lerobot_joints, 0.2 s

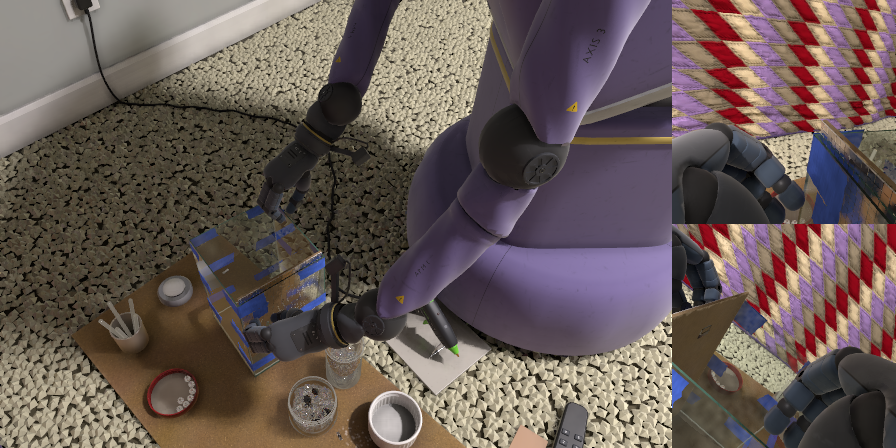R joints 53 -12 -83 38 -30 -25 77, 532 127 256, 15 10 -98, 79 58 18, 11, tips 17 29 104, 26 55 105, 7 55 105. L joints 31 9 8 32 -38 28 93, 553 316 202, 46 -56 -69, -79 -61 -3, 16, tips 17 -25 105, 26 -56 107, 7 -56 107. Torso joints 17. Camera 457 747 942, -1 -65 -76, -100 2 0
{"right_j1.pos": 53.1, "right_j2.pos": -11.9, "right_j3.pos": -82.9, "right_j4.pos": 38.2, "right_j5.pos": -30.1, "right_j6.pos": -25.2, "right_j7.pos": 77.1, "right_grip.pos": 13, "right_thumb_x.pos": 17.3, "right_thumb_y.pos": 28.7, "right_thumb_z.pos": 103.7, "right_index_x.pos": 26.3, "right_index_y.pos": 55.0, "right_index_z.pos": 105.2, "right_middle_x.pos": 7.2, "right_middle_y.pos": 55.0, "right_middle_z.pos": 105.2, "left_j1.pos": 31.2, "left_j2.pos": 8.8, "left_j3.pos": 8.4, "left_j4.pos": 31.5, "left_j5.pos": -38.4, "left_j6.pos": 27.6, "left_j7.pos": 93.0, "left_grip.pos": 19, "left_thumb_x.pos": 16.6, "left_thumb_y.pos": -24.5, "left_thumb_z.pos": 105.4, "left_index_x.pos": 26.3, "left_index_y.pos": -55.9, "left_index_z.pos": 106.5, "left_middle_x.pos": 7.2, "left_middle_y.pos": -55.9, "left_middle_z.pos": 106.5, "t1.pos": 16.6}

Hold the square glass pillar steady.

{"right_j1.pos": 52.9, "right_j2.pos": -14.4, "right_j3.pos": -82.3, "right_j4.pos": 32.3, "right_j5.pos": -35.1, "right_j6.pos": -22.3, "right_j7.pos": 81.8, "right_grip.pos": 9, "right_thumb_x.pos": 16.3, "right_thumb_y.pos": 24.7, "right_thumb_z.pos": 105.7, "right_index_x.pos": 26.3, "right_index_y.pos": 56.0, "right_index_z.pos": 106.2, "right_middle_x.pos": 7.2, "right_middle_y.pos": 56.0, "right_middle_z.pos": 106.2, "left_j1.pos": 31.1, "left_j2.pos": 8.7, "left_j3.pos": 8.4, "left_j4.pos": 31.9, "left_j5.pos": -38.4, "left_j6.pos": 27.4, "left_j7.pos": 93.0, "left_grip.pos": 19, "left_thumb_x.pos": 16.5, "left_thumb_y.pos": -24.6, "left_thumb_z.pos": 104.9, "left_index_x.pos": 26.3, "left_index_y.pos": -55.9, "left_index_z.pos": 106.1, "left_middle_x.pos": 7.2, "left_middle_y.pos": -55.9, "left_middle_z.pos": 106.1, "t1.pos": 16.4}
